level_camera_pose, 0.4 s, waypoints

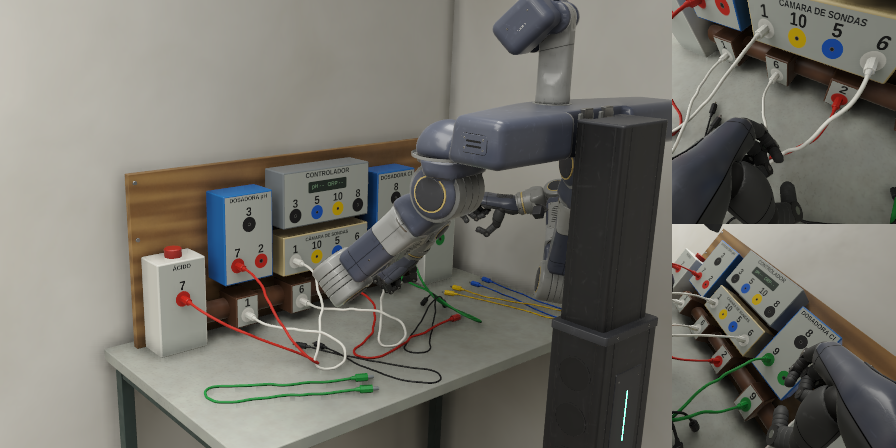R 354 551 2027, -56 80 21, -78 -60 16, 12, tips 17 28 106, 17 67 108, 6 43 74, -10 40 66, -21 39 59. L 158 648 1847, 26 83 50, 96 -25 -8, 13, tips 18 -27 106, 18 -67 108, 6 -44 74, -10 -40 66, -22 -39 59. Base. Camera 769, 0 26 97, 100 -1 0
R589638757444580521422440516012t500500500i500500500m500500500r500500500l500500500 L539662712526583550596475492013t500500500i500500500m500500500r500500500l500500500 B500500500

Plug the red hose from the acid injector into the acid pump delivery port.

R588638757444580521422440516013 L561674717532585543587492451013m500500501
